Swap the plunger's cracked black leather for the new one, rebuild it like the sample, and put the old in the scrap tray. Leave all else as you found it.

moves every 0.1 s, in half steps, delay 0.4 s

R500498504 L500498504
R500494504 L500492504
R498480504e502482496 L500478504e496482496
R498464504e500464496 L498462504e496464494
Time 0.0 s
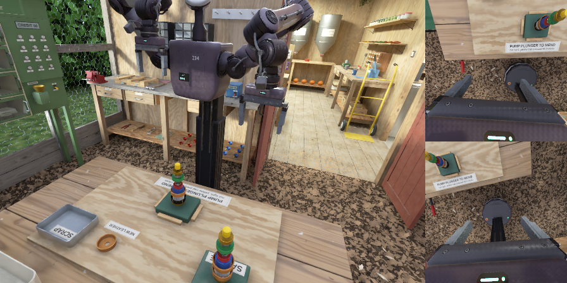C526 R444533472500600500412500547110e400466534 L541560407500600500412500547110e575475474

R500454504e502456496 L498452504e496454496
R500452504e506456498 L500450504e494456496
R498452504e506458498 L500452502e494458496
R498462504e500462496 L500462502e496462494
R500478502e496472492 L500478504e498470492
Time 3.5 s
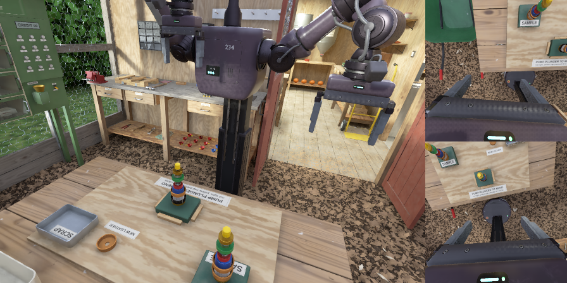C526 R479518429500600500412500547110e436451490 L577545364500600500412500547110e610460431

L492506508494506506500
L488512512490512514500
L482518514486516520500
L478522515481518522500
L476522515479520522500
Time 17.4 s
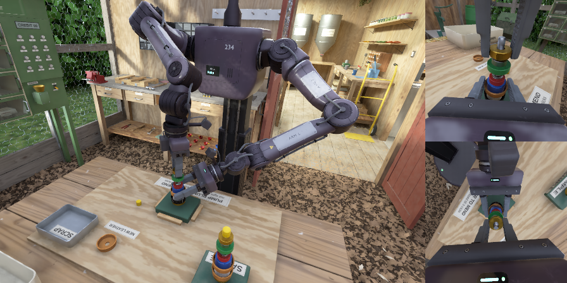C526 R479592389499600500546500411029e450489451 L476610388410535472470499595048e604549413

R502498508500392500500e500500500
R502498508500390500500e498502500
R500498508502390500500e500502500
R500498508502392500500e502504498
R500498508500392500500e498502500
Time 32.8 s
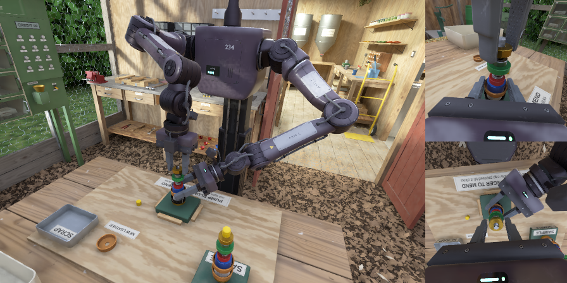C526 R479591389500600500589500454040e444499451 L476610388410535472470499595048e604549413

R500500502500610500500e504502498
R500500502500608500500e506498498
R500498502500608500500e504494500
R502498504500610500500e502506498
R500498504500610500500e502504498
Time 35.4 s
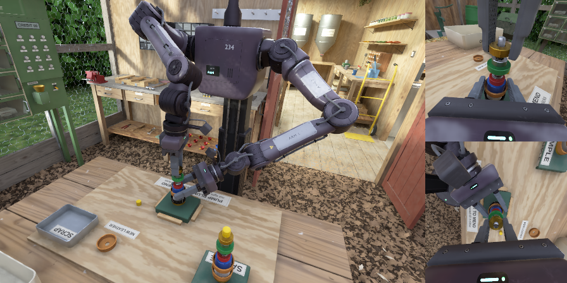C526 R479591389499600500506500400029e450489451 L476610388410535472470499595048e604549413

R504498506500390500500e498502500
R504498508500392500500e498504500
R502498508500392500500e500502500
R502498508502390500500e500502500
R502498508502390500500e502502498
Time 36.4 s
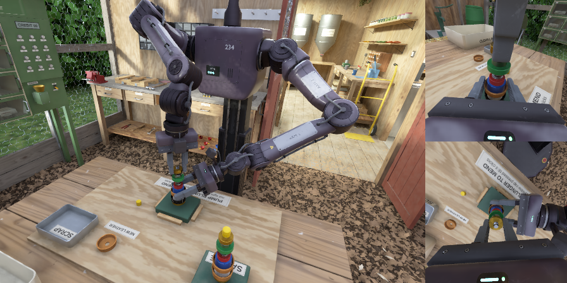C526 R479591389500600499589500546029e450488452 L476610388410535472470499595048e604549413

R498498506500392500500e502502498
R498498506500392500500
R498498504500392500500
R498498504500398500511
R498498504500432500500
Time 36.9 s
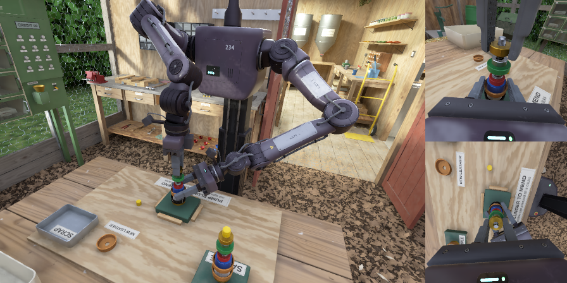C526 R480591389500600500504500600029e450488452 L476610388410535472470499595048e604549413

hold
R498498502500536502500
R498498502500586502500
R500498502500606500500
R500500504500610500500
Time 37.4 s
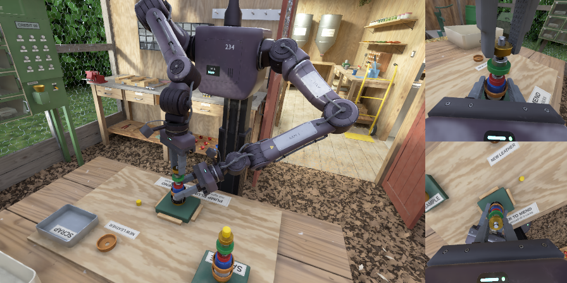C526 R480591389501600500430500571029e454482452 L476610388410535472470499595048e604549413

R500500504500610500500
R502498502500608500500
R500498502500608500500
R500500502500608500500
R500500502500608500500
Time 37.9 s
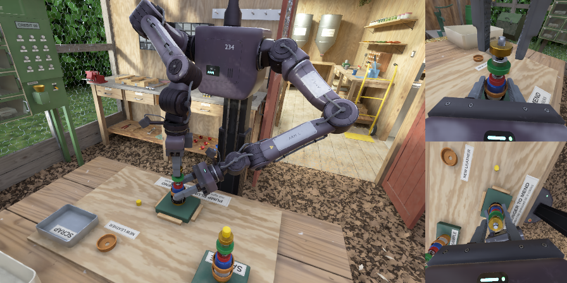C526 R479591389500600500506500600040e450488452 L476610388410535472470499595048e604549413

R500498502500610500500
R500498504500610502500e496512500
R500500504500608502500e506498498
R502498502500608500500e504502498
R502498502500610500500e502506498
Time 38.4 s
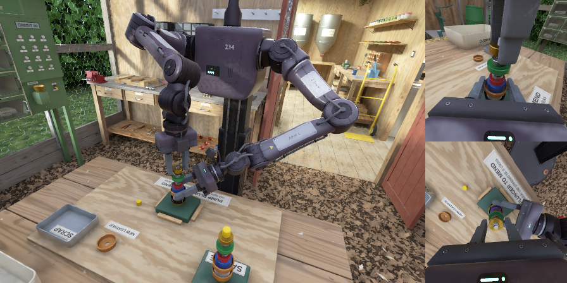C526 R479591389501600500589499545040e445496451 L476610388410535472470499595048e604549413

R500500502500610500500e502498500
R500500502500608500500
R500498504500608500500e502504498
R500498504500610500500e506494498
R500498502500610502500e508494498
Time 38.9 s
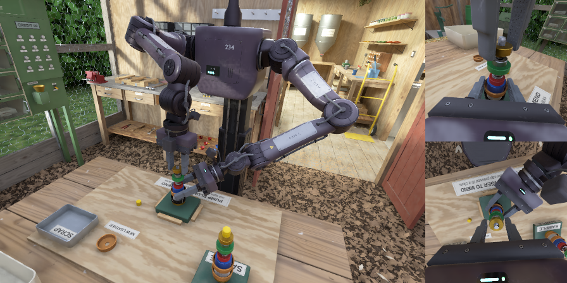C526 R479591389500600500583500445040e444498451 L476610388410535472470499595048e604549413

R502500502500608500500e504504498
R502498502500608500500e504502498
R500498504500610500500e504500498
R500498504500610500500e502504498
R500500504500610500500e502504498
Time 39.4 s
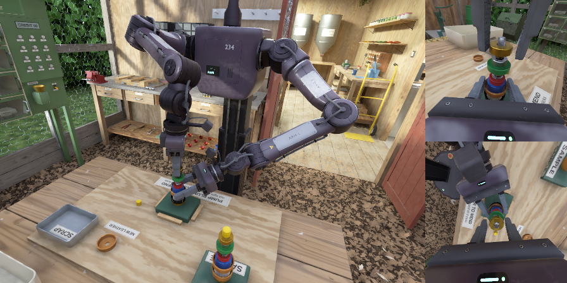C526 R479591389500600500494500400040e445498451 L476610388410535472470499595048e604549413

R500500502500608500500e504502498
R500500502500602500500e504502498
R500498502500568500500
R502498502500532500500
hold
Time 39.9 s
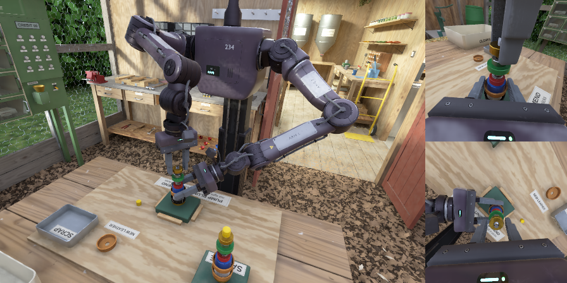C526 R479591389500600500406500465040e445498451 L476610388410535472470499595048e604549413

R500500504500502500500
hold
R500498504500500500480
R500498502
hold
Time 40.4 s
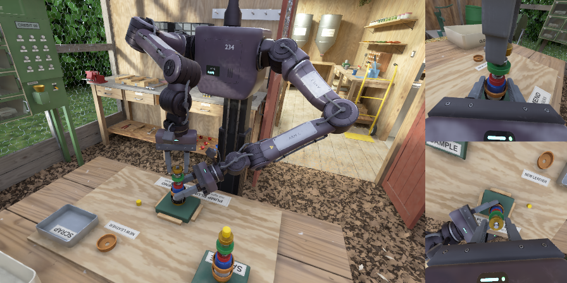C526 R479591389500600500400500497040e444499451 L476610388410535472470499595048e604549413

hold
hold
hold
R500498502498474500500
R500498502498430500500
R500496502500402500500
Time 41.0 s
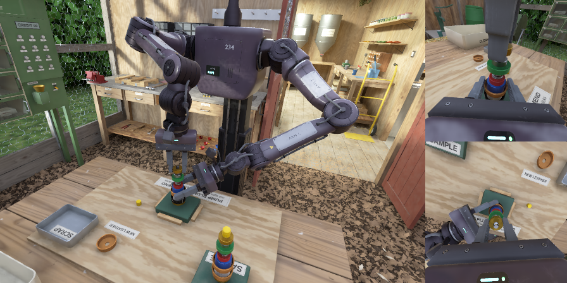C526 R479591389500600501400500498029e444499451 L476610388410535472470499595048e604549413

R502496502500392500500e516468502
R502494502498390500500
R502494504500390500500
R502494504500390500500
R502492504500392500500
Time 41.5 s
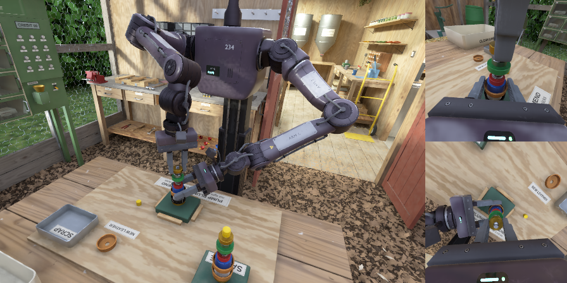C526 R479591389500600501416500445029e446494451 L476610388410535472470499595048e604549413

R502492504500392500500e508486502
R502492504500390500500e502494502
R502492504500390500500e500500500
R502492506500392500500e498500500
R502492506500392498500e500498500
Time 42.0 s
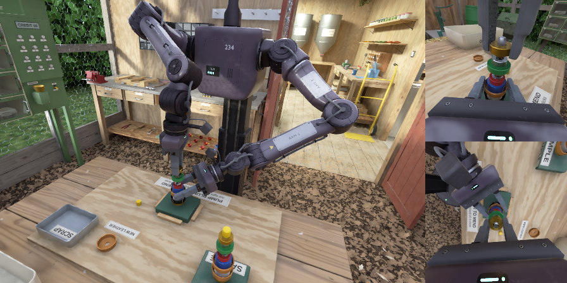C526 R479591389500600500495500400029e450488452 L476610388410535472470499595048e604549413

R502492506500390498500e502496500
R502492506500390500500e500500500
R500492506500392500500e500500500
R500492506500392500500e502498500
R500492506500392500500e502502498
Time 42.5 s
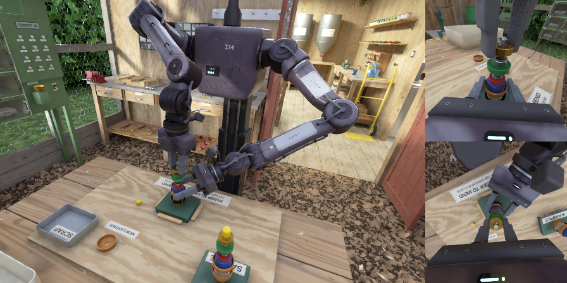C526 R479590389500600500584500446029e450487452 L476610388410535472470499595048e604549413

R500494506502416500500e504502498
R500500504502460500500
hold
hold
R498498504
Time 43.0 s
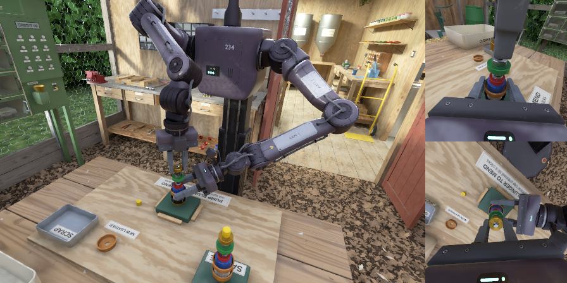C526 R479590389500600499589500546029e450487452 L476610388410535472470499595048e604549413

R498494504
R498486504
R498470504
R500456504
R490450510500504500500
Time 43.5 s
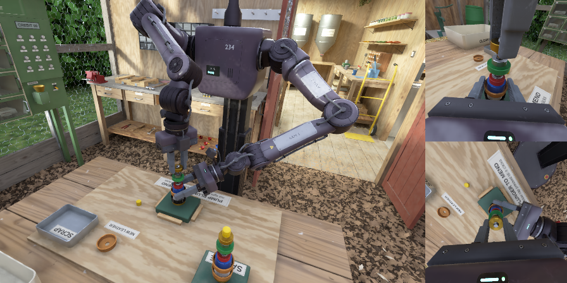C526 R480589389500600500579500561029e450486452 L476610388410535472470499595048e604549413

R471454521500512500500
R447472533500520500500
R423496544500528500500
R411512550500534498500
R409518554500536500500
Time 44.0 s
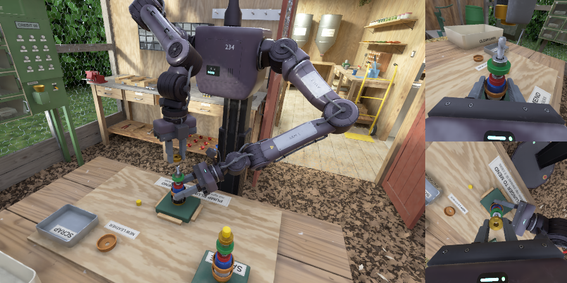C526 R478580390500600500581500559029e449482454 L476610388410535472470499595048e604549413

R413526554500536502500
R419538550500534500500e443514539
R433556540500528500500e449536527 L502494502
R453576529500518500500e458562509 L502488502
R474594517500510500500e476572491 L500476502
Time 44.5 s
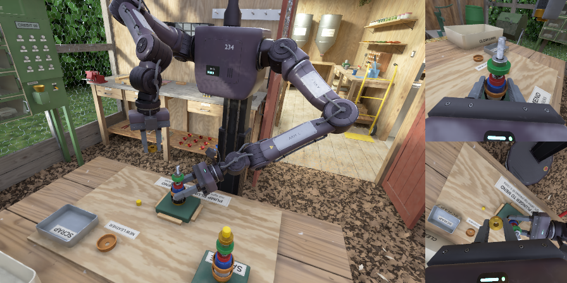C526 R455581403500600500595500533029e430479465 L476610388411535472470499595048e604549413

R490600508500506502500e488578484 L500462502
R498600504 L502452502
R502596502 L502448502
R502582502 L502448502
R504560502 L502446502
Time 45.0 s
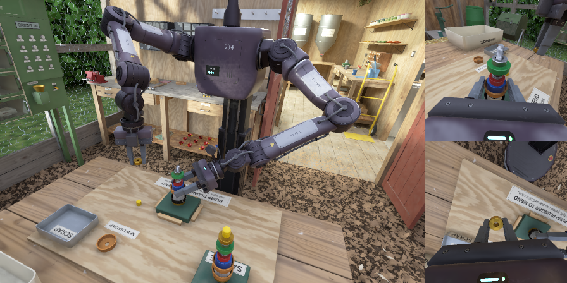C526 R441605411500600500599500513029e416496469 L476605388411535472470499595048e606547413

R502542502 L502446502
R502528500 L502448502
R502516502498500500517e498522500 L502448502
L502446502
R500500502 L508450502498500502500
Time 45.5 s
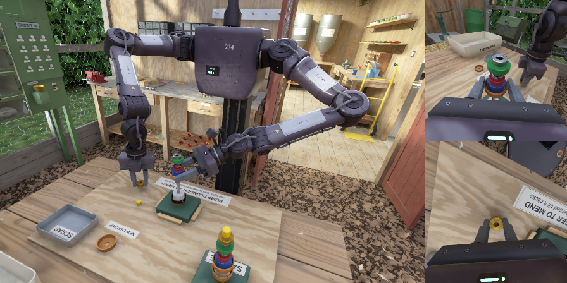C526 R441624411500600500599500513029e418508465 L476592388411535472470499595048e609542412

L522458501
L542470499
L564486498
R502492502 L576496500
R502484502 L580498500
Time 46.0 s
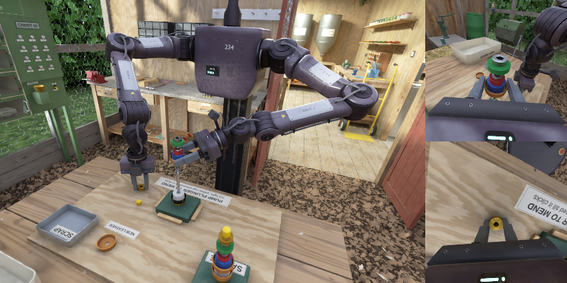C526 R441627411500600499599500513033e418512465 L477579389410534472470500595048e613536412

R506472500498500500517 L578500500
R514458496494500498500 L578500500
R528454489484500498500 L570500502
R544464483472500497500 L560500501
R557476479464500495500 L544498501
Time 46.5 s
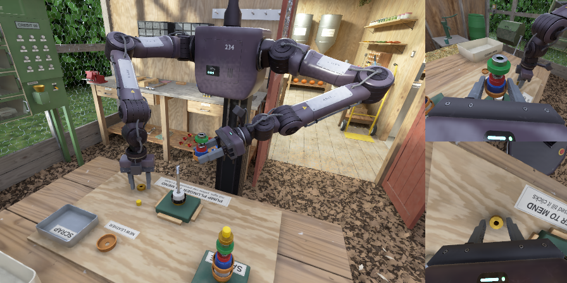C526 R441625411500600499599500513053e418511466 L496576388410534472470500595048e626524420

R561480477462500493500 L528498501
R561482475464500495500 L514500500
R561482475464500495500 L506500500
R561482477462500495500e494514504
R561482479462500495500e498516500
